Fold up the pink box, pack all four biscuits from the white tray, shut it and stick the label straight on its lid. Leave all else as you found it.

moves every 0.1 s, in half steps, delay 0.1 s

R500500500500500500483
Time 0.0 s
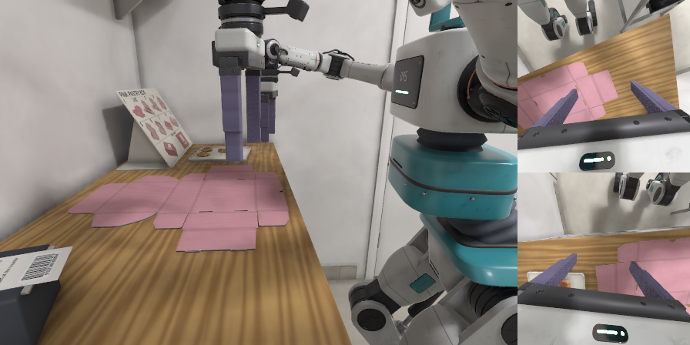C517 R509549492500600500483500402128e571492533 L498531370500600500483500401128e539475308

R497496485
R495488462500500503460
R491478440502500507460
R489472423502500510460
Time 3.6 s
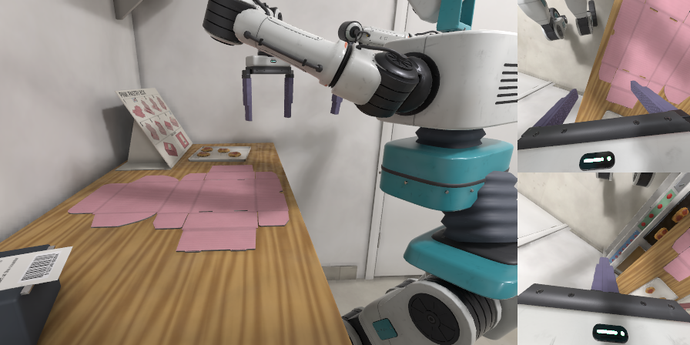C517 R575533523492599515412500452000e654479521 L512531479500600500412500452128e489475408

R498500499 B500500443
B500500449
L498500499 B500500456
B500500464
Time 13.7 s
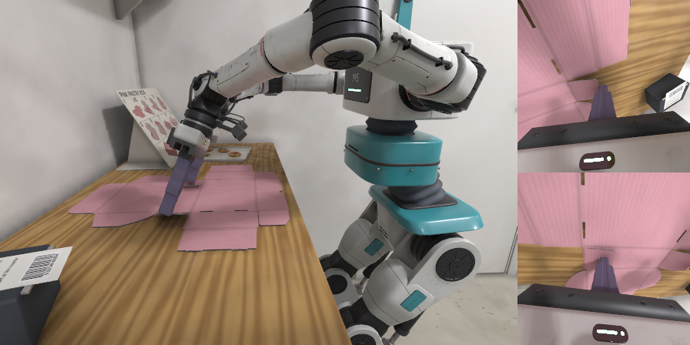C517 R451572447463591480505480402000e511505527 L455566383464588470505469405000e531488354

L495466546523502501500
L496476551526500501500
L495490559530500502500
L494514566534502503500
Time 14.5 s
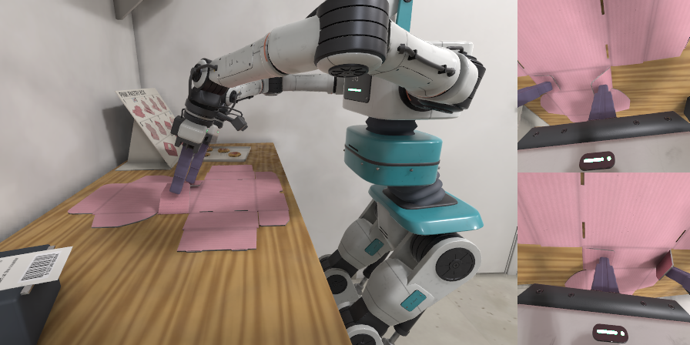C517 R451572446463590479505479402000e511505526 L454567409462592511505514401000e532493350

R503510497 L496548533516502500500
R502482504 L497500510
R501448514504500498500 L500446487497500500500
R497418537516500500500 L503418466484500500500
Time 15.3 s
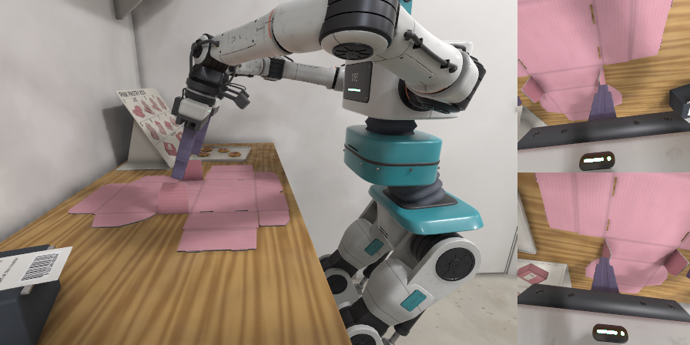C517 R458552463469595505504507400000e513490527 L461552397470595492506493400000e535483350

R622508569534510450500 L629508444473490446500
R634518561531512442500e500494487 L639518453476488438500
R634520558528514442500e503482490 L638520457478488439500
R622524548523512454500e508470496 L626526465483490452500
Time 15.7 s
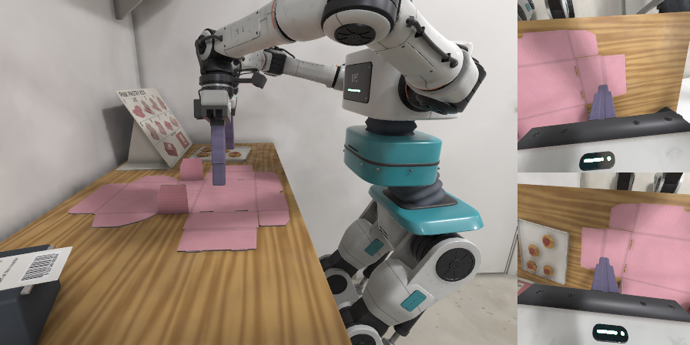C517 R485555477508596528503527404000e514487525 L490555386511596473506472404000e535481351

R607534538517508467500e506478502 L610534475487492466500
R583542526508504481500e502496513 L587542484493494481500
R560542516e500508518 L562544492
R533526507e498512512 L534528497500500497500
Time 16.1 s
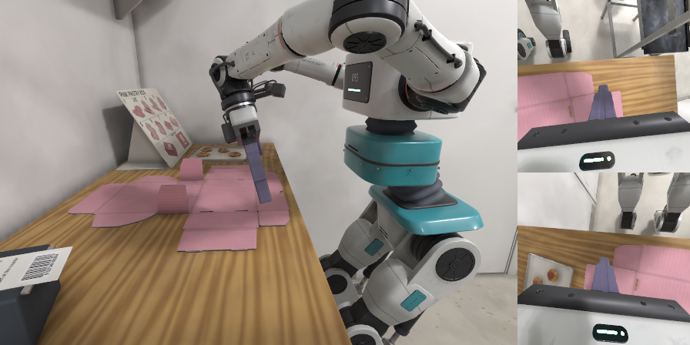C517 R504563483523591534505534406000e515484528 L509563382527591469505466406000e538484347

R512508502
hold
R500500500501500498500
hold
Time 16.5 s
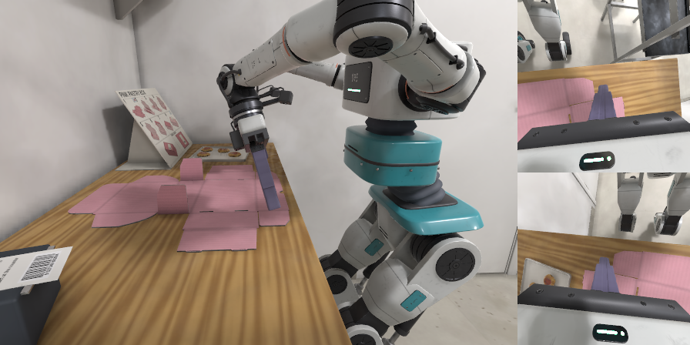C517 R505564483524591534505534406000e515485528 L511564382527591468505466406000e538485346

hold
R501526498 L502526501
R500548497 L502548504
R498550496 L500548506
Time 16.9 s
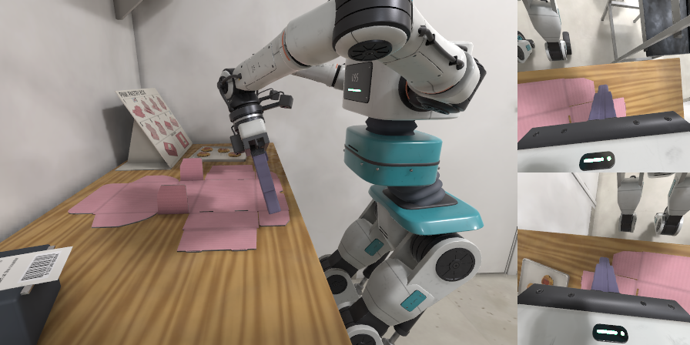C517 R505570483524591535505535406000e514488528 L511570382528591468505466406000e536487347

R501536493 L499536507
R502520488 L499520510
R501502483 L499506510
R501482483494500500500 L498500509
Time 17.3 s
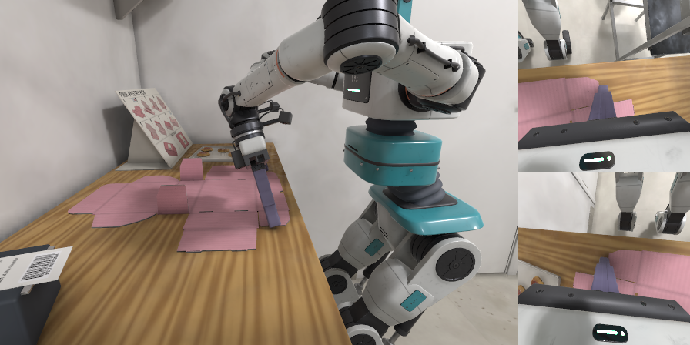C517 R505574482524590535505535407000e513491526 L511574384528591468505465406000e535490348

R500462482490500499500
R501452477487500500500
R500452472484500500500
R501458462480500499500
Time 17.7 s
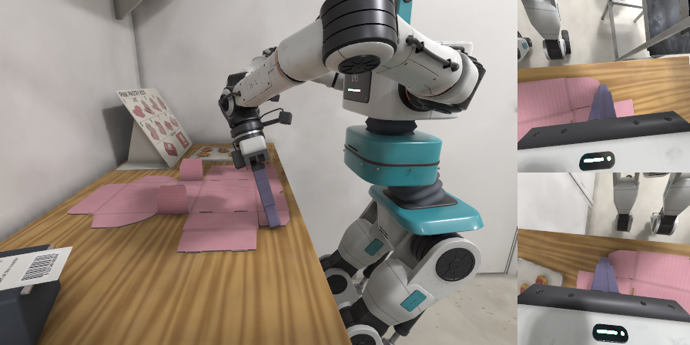C517 R506565478525592530505529405000e514487528 L511574384528590467505464407000e534490348

R502466454477498499500e505484507
R503474447474498499500
R504486440470500498500
R502512433466500497500
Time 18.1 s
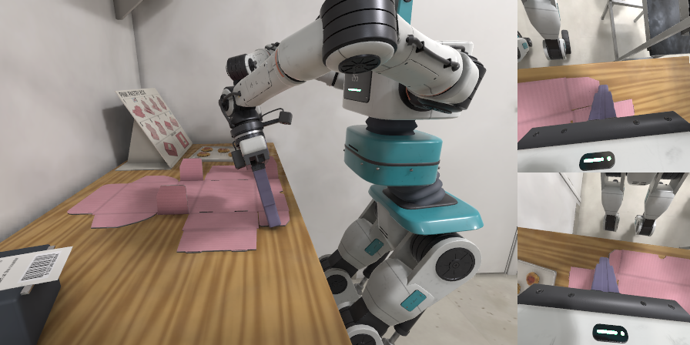C517 R506559468525596513506512401000e515485529 L511574384528590467505465407000e534489349

R498530431463500497500 L499502507
R496542431463500497500
R496550436466500497500
R497554451474502499500e495538503
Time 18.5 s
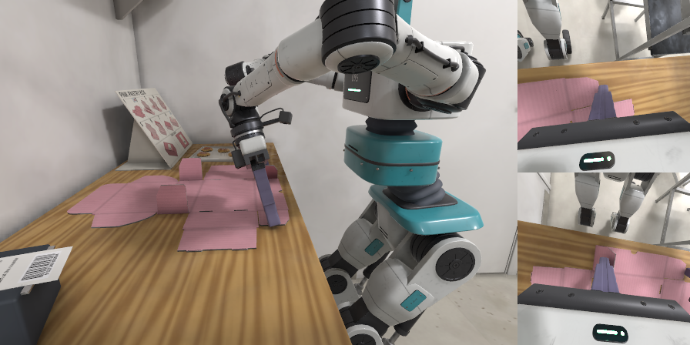C517 R506568453527595488506486401000e513496532 L511574384527591468505465406000e534489349

R498552465486502501500e495532496
R500532482494500500500e497522495 L500500506
Re500506500 L499498510
L498482512506500500500
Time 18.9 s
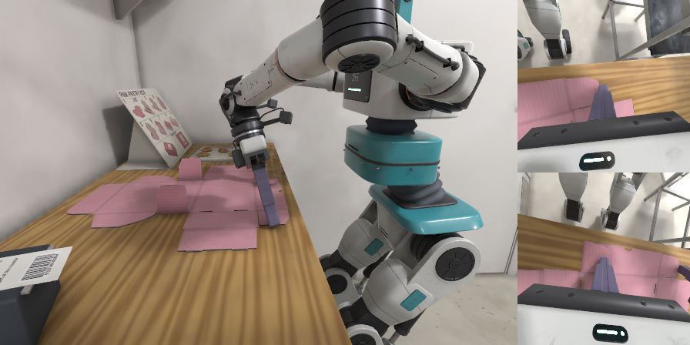C517 R505573449527595482505480402000e513499531 L511574385527590467505465407000e534489349

L498460514510500501500e512476495
L499452520513500500500e515474492
L498454527514500499500
L497460537518500500500
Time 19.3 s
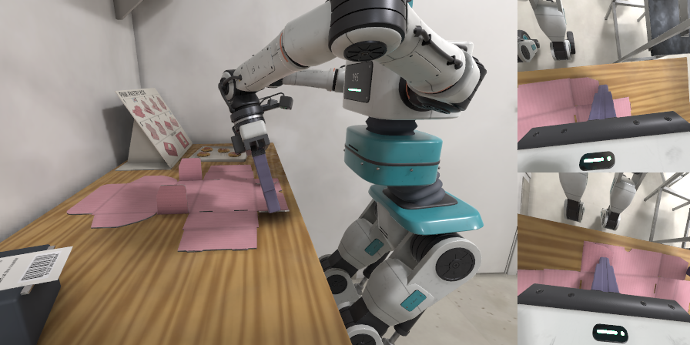C517 R505573449527595482505480402000e513498531 L511566387527592472506470405000e536486348

L496466541523500501500
L496476549527500502500
L495488556530500502500
L494512566534502500500
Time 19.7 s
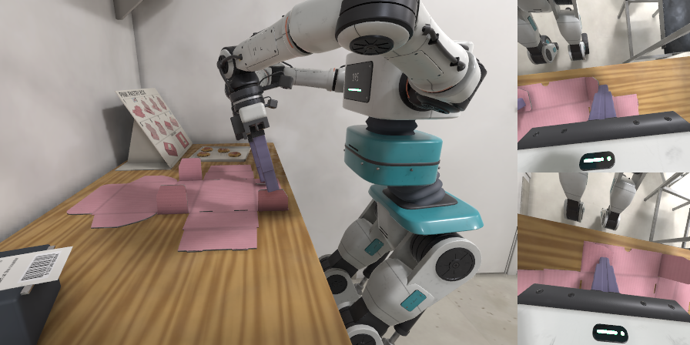C517 R505573449527595482505480402000e513498531 L510559397526596490506488401000e538485345

L490530570538500501500
L487542568537500503500e499534489
L488550561533500502500e497532495
L488556548523500501500
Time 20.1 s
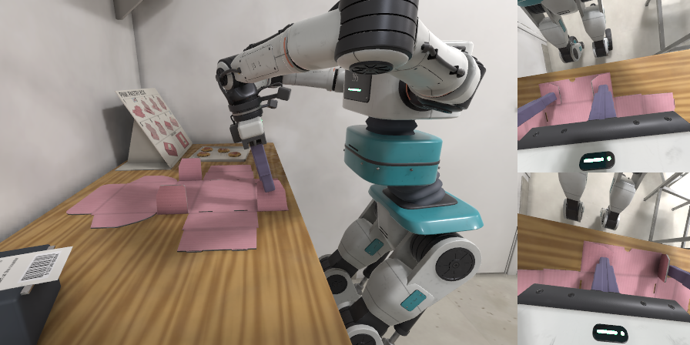C517 R505573449527595482505480402000e513498531 L508567412525596515505514401000e538492344

L493552533514500502500
L497532519
hold
L499512504503500500500
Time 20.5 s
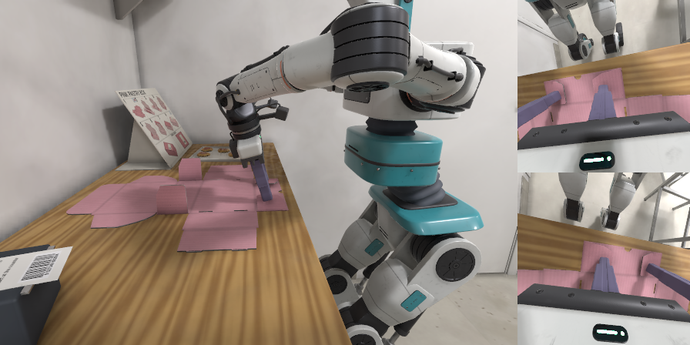C517 R505573449526595482505480402000e513499531 L507573416524595520505520402000e536496344

hold
hold
R502480504 L500478497500500500500
R501444517504500498500 L500442484496500499500
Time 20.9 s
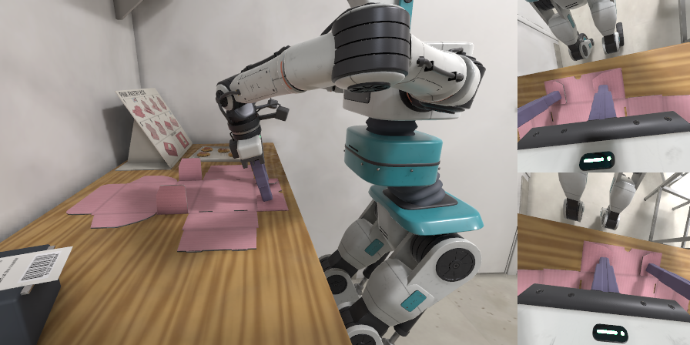C517 R505572449527595482505480402000e513498532 L507571416525595521505520402000e537495344

R502414541517500501500 L507414461483500499500
R506410555527500502522 L510412445473496498514e510442506
R514428546529500503500 L493430455471480497500
R525452526526500506540 L473452477474462496533
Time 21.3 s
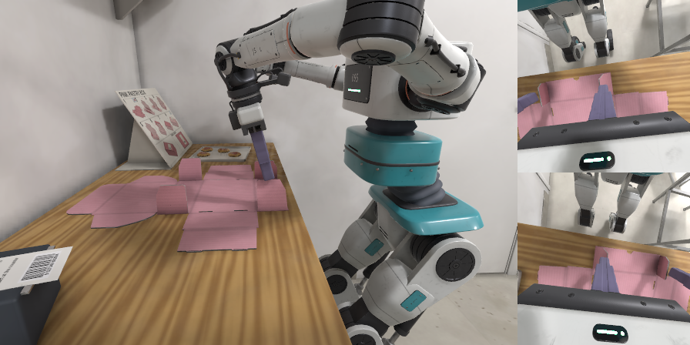C517 R507554459525597497505496400000e515486531 L507554407525597507512504401010e539485345

R531474497515500507540 L454476505483446499500
R533486470503500505540 L443490530493438502521
R532492459498500506540 L438496542499434504500e480490530
R533492457496500507540 L434496544500434506520e483488530
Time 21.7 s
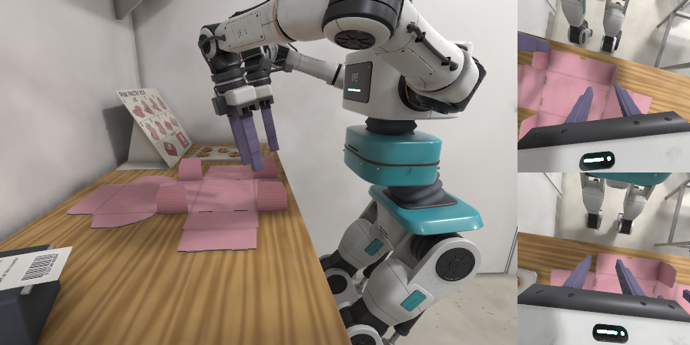C517 R514550454520598503505502400080e516480526 L496550412521597510555497416053e535481352

R534494460498498506535 L433498543500434506500e483490530
R531498461498500506528 L434504544500434506521e483494530
R523510470498500506500 L436520548500434506500e479500534
R517524480 L436540551500434503521e475508539
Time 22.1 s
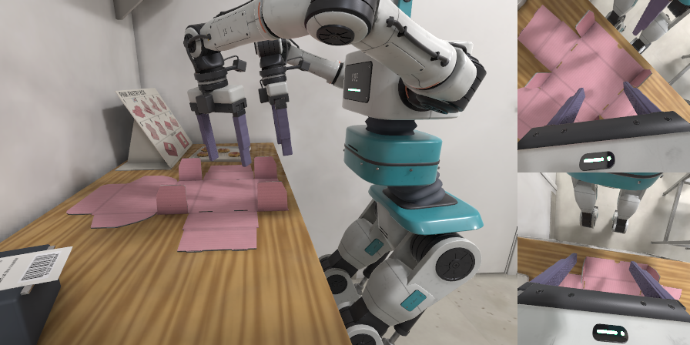C517 R520549447515599502505501400127e516478521 L483550420512598517586499448094e531480357

R511536491499500502500 L439556553500438503500
R505542497 L443566552500442503513
R501540498 L451562545500450503500
R500532500e497510497 L462550536500462503500
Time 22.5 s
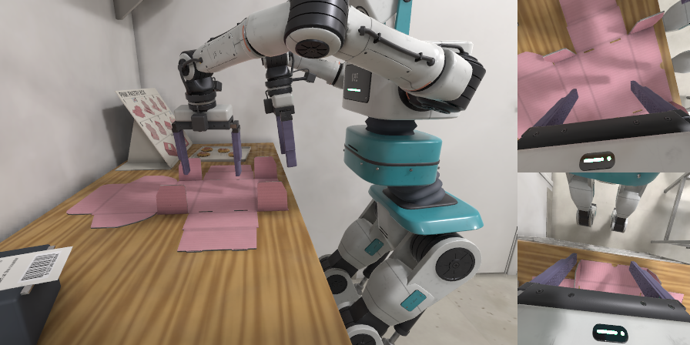C517 R522558445514599501505500400127e515481518 L469564433501598520600499496128e523485370

R500518500 L480528520502480501500
L495510506502494501500
hold
L500500500
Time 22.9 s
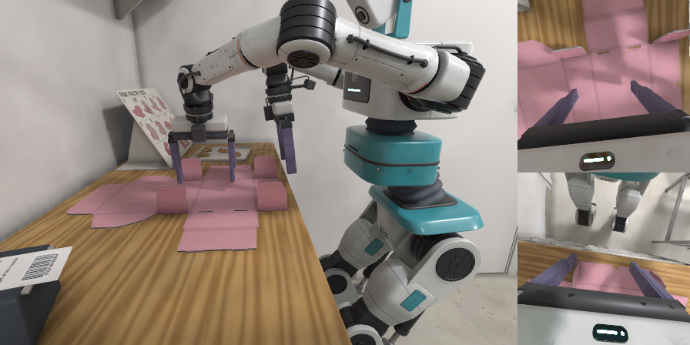C517 R522560445514599501505500400127e515482518 L466568435499598521600500506128e522486373

R499502502 L500502500
R496514502 L498518499
R494528500500498500500 L498534499
R492534501 L497542500500498500500e495514506
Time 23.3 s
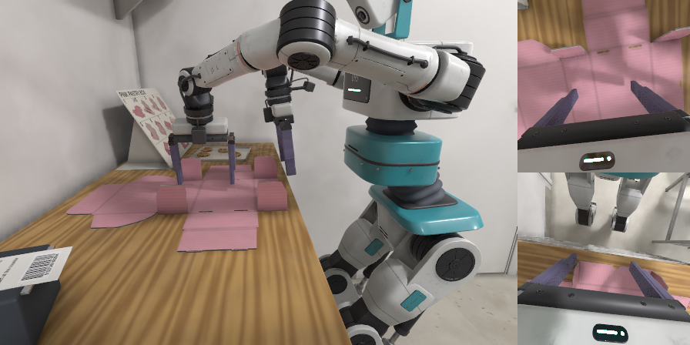C517 R521562445514599501505500400127e515482518 L466570435499598521600500506128e522487372

R492532501 L497538500
R489520501 L497522500
R484506500 L498518499
R477492499500500503500
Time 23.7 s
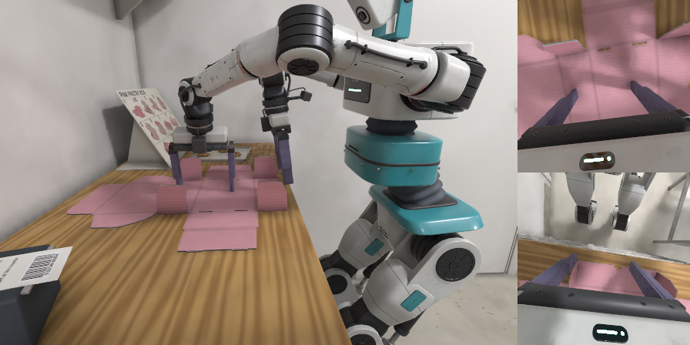C517 R519567445514599501506500400127e513486518 L466575435499598521600500506128e521490373

R473482498499500507500
R471478497498498509500
R469476497499498510500
R462472499500498513500
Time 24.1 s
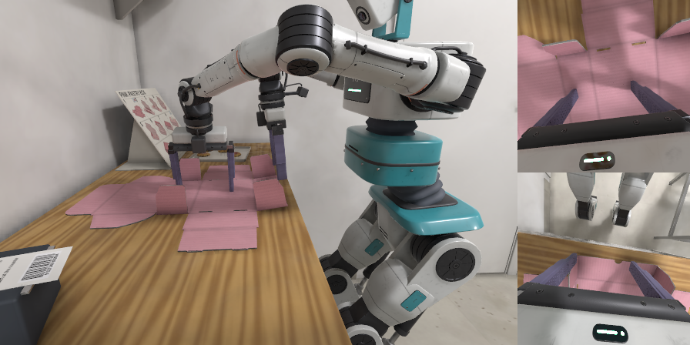C517 R514563445509600501506501400128e514484518 L465575435498598521600500507128e521490373

R453472497498496514500
R452474498497488516500e507478504
R453480500497480519500e508478506
R456488499495472525500
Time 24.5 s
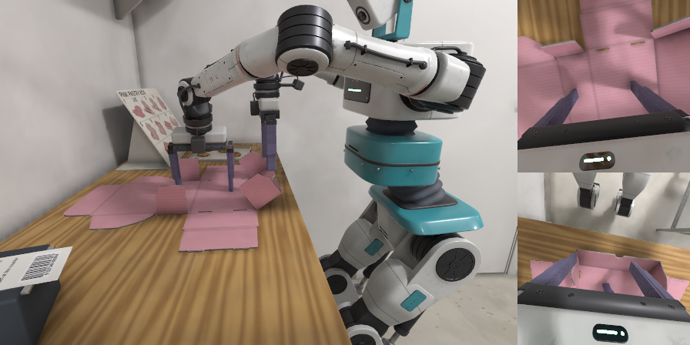C517 R506557444498600500512500401127e516479518 L465575435498598521600500507127e521490374

R457496501492466528500
R459502499491466529500
R456508499491468526500
R457516498494478516500
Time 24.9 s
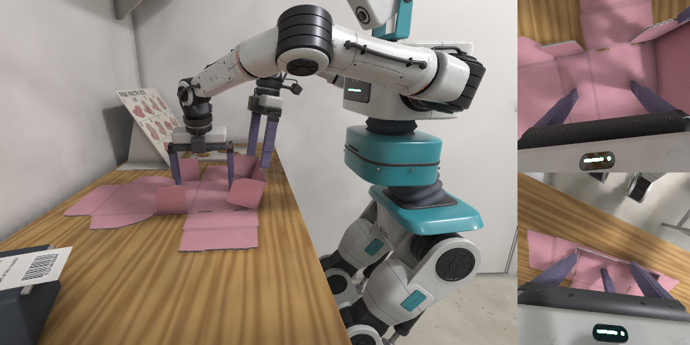C517 R498556444479597492535500406127e517478523 L465575435498598521600500507127e521490373

R460524498496490507500 L504512501
R476522498 L504482501
R487520500 L501444496499502502489
L487414468496500507500
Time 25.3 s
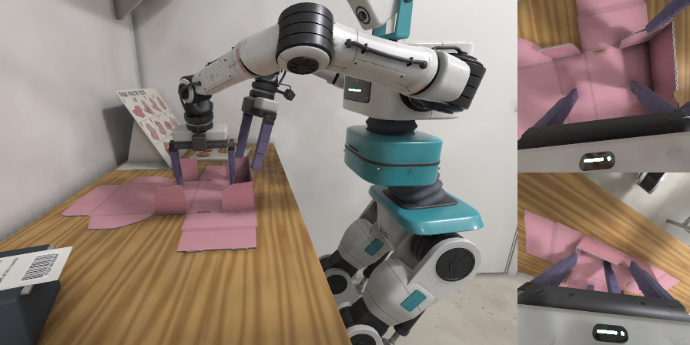C517 R493557444475597491538501408127e516479524 L466571435499598521600500507128e521489373

L482410440492498512472e530444468
L474418413489496517500e536444460
L471436395484496518473
L475476387479498516500
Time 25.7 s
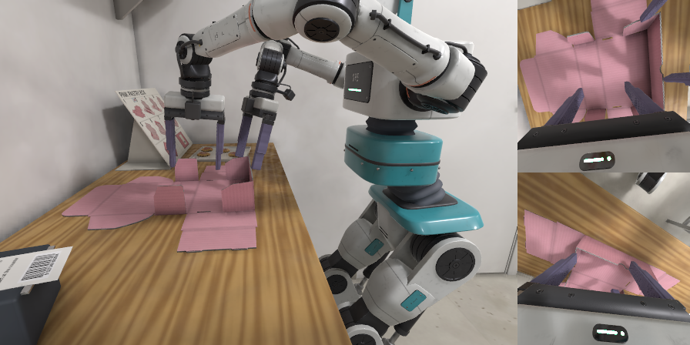C517 R493557444475596491538501408127e516479524 L462552420487598514599512508091e527478366

L477512394476500513500
L479538422481500510500e510502482
L482546456489498507500e500508494
L488532480e496508499
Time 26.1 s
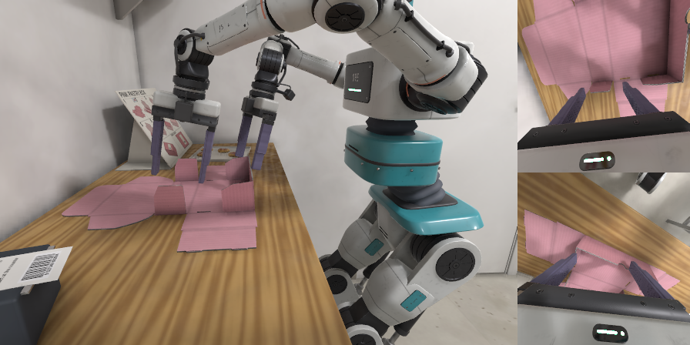C517 R493557444475596491538501408127e516479524 L457557400477597499597523506090e532476358

L495514493498500499497
hold
hold
hold
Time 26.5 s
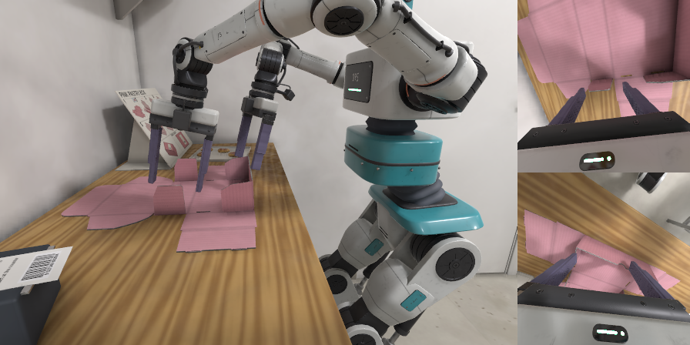C517 R493557444475596491538501408127e516479524 L457558399477597499597523506087e532477358

hold
hold
hold
L497502500
L494504500
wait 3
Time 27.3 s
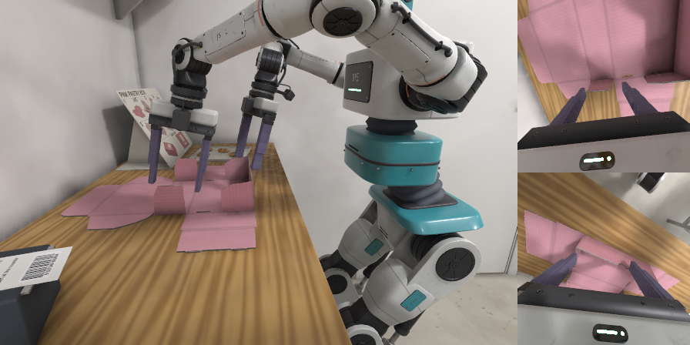C517 R493557444475596491538501408127e516479524 L456558399478597499597523506087e532477359

L491524498500498500500
L484548497
L480560496500496500500
L483554496500496500500
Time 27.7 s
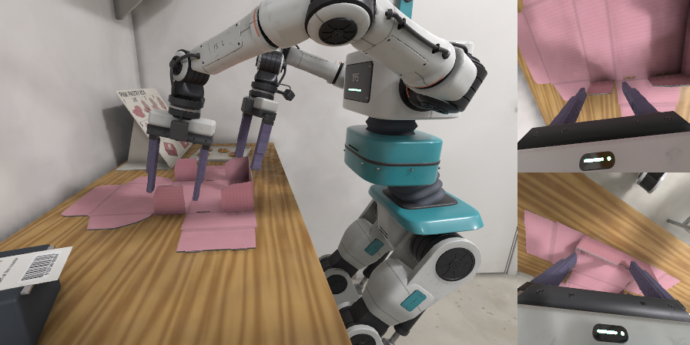C517 R493557444475596491538501408127e516479524 L454566398477597498597523508087e529481360

L497534497
L510510501
L516492503501500496500e505506488
L519484503500500487500
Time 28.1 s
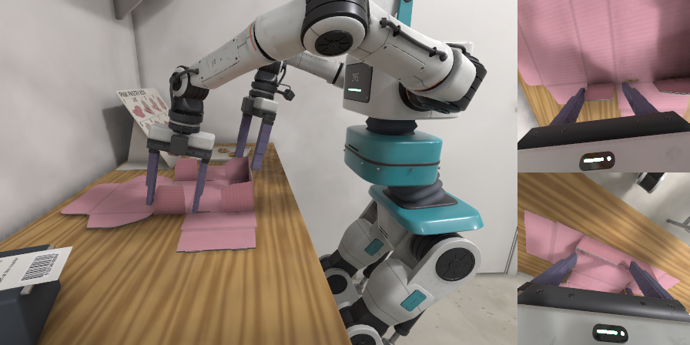C517 R493557444475596491538501408127e516479524 L455569398478598498597522509088e529484359

L520482501501500483500
L521476502501500483494
L526472504502500479500
L530470505502500476482
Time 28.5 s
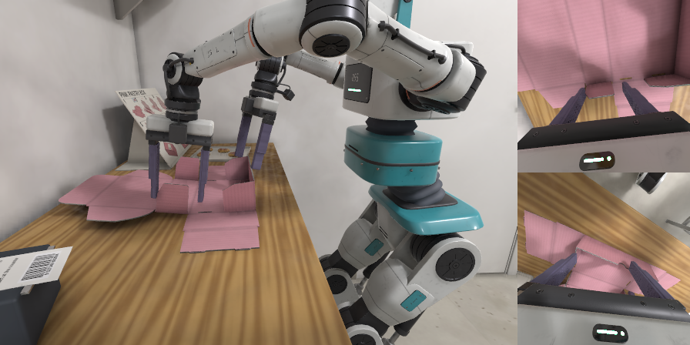C517 R493557444475596490540501408127e516479524 L458563399490599499599510510088e528483361

L537472505501502480500
L547478506500502487477
L556490505501500490500
L557500507
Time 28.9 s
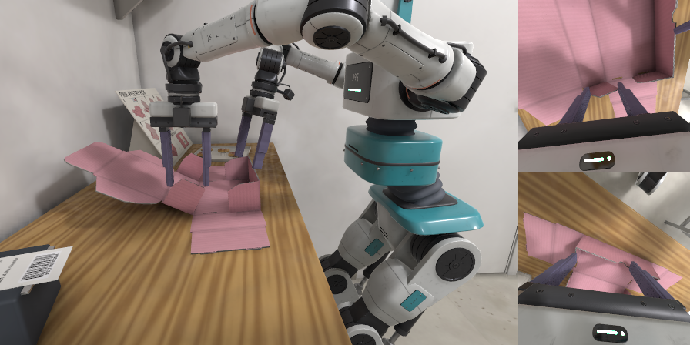C517 R493557444476596489541500409128e516479525 L467557399497600500600503509066e530480359

L556508508e521484478
L557518507
L556528505
R494516500 L550536503
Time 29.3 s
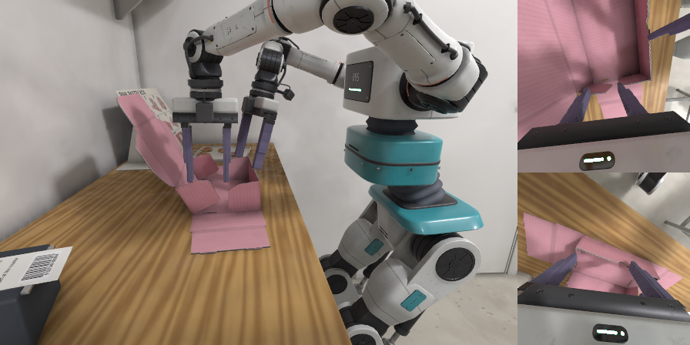C517 R493557444475596489541500409128e516479524 L478556401496600500599504509065e536477353

R492494504500506497500 L531534500
R488472508501510496473
R467470524503518487500
R448484543505526478460
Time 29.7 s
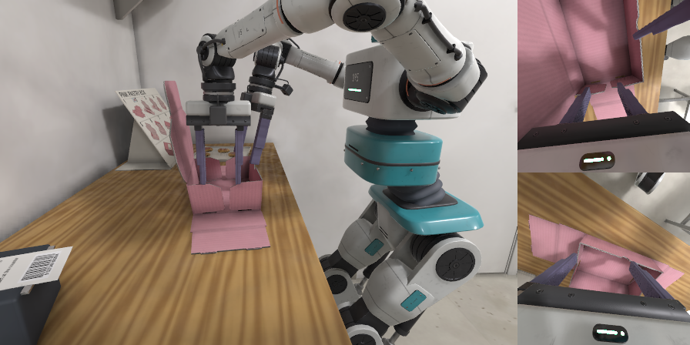C517 R490553447479597492535500406127e517478525 L481557402497600500600503509065e537477352

R440500549505530475460
R444506547507528477460
R449506541507524480460
R457506532504520483472
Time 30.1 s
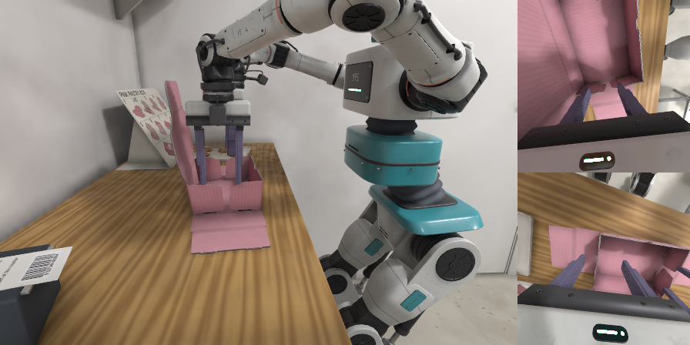C517 R478552457496600499514499401087e515483525 L481557402498600500600502509065e537477352

R475504518502512491500
hold
hold
hold
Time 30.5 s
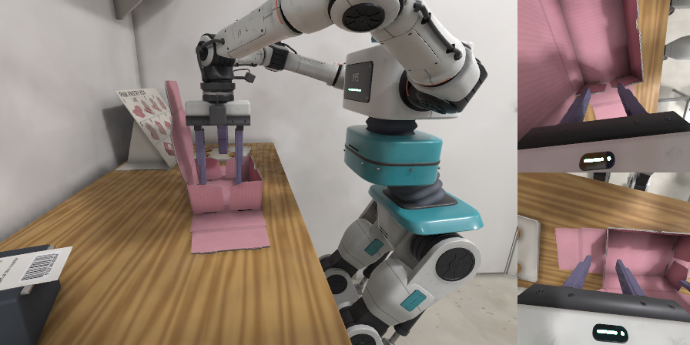C517 R475553460500600500509500400060e514484524 L481557402498600500600502509065e537477352

R496502499
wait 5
R494504498
hold
hold
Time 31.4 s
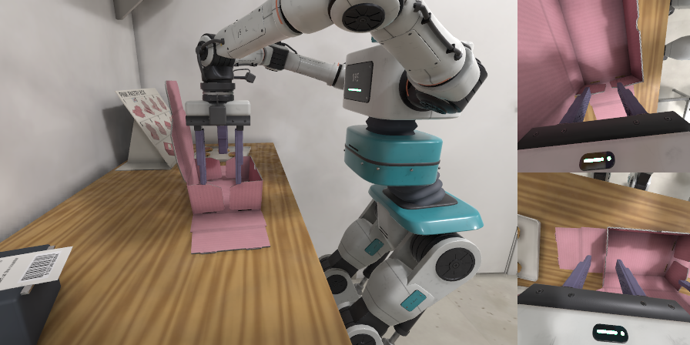C517 R475553460500600500509500400060e514484523 L481557402498600500600502509065e537477352

hold
R497526497501496498493
R495550496501494498483
R495564496500492500500e494522498
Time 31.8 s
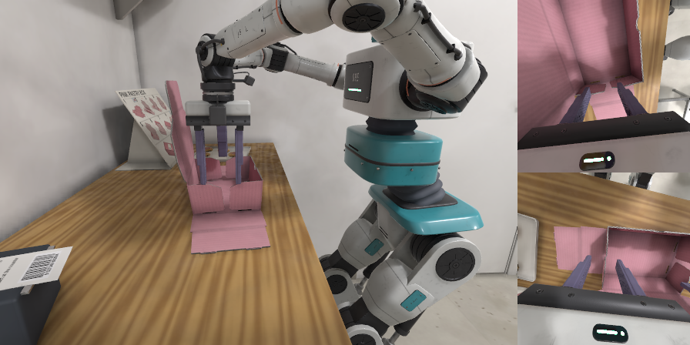C517 R475556459500600500511500401058e514485523 L481557402498600500600502509065e537477352

R498568496500490500482
R498564496
R497556497500498500495
R497542497
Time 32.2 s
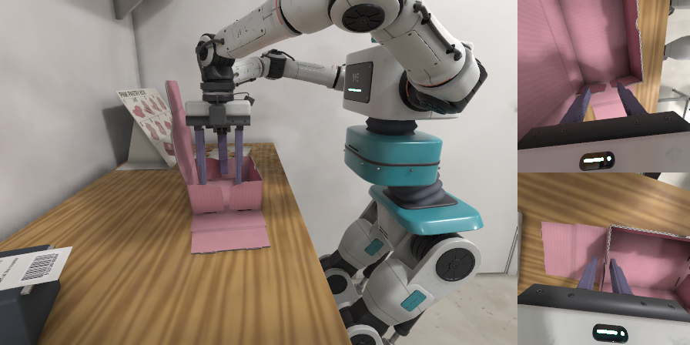C517 R474570459500600500516500401024e513491522 L481557402498600500600502509065e537477352

R497530500500498500476
R497518500
hold
hold
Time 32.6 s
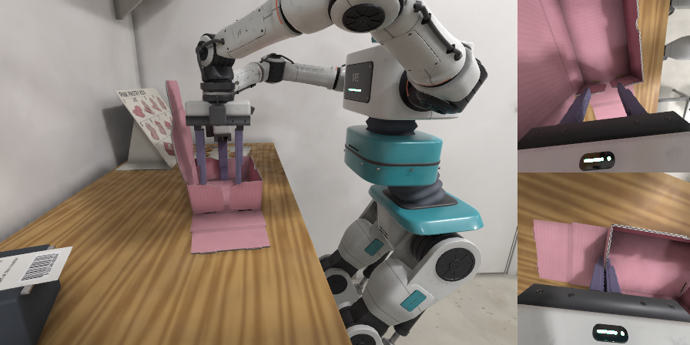C517 R474575459500600500517500401002e512494522 L481557402498600500600502509065e537477352

R497508500 L501520496501502496500
R496512502504502501500 L502494491500508494500
R496516505509502502500 L504468483499516492500
R496518505510500501500 L509460471499534492500
L513474456498552490503
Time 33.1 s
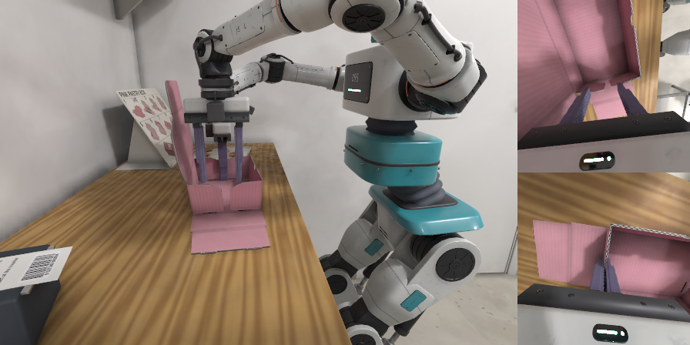C517 R474575458500600501516501401002e512494521 L482553399501600499600499500065e538476350

L514486446496562489500e513500485
L514490444495564488500
L514488441495564488500
L513492435493564486500
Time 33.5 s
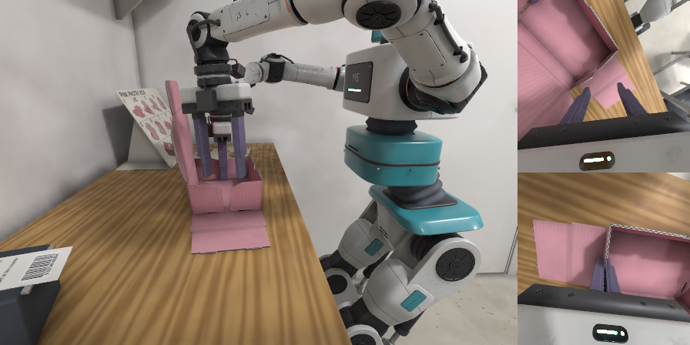C517 R474575458500600501517501401002e512494521 L485549389507600495591492460069e541477347

L515502426488564487500
L516512419485562487500e516506482
L514518412482562487500e520502480
L512518411481562489500e525504477
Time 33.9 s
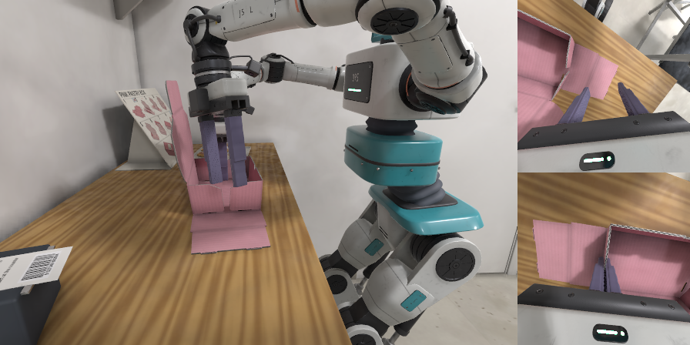C517 R474575458500600501517501401002e512494521 L490550370511597481556478420068e545479342

L511522415481558489500
L510528427482550490500
L505546454490532494500
L500560482495514496500
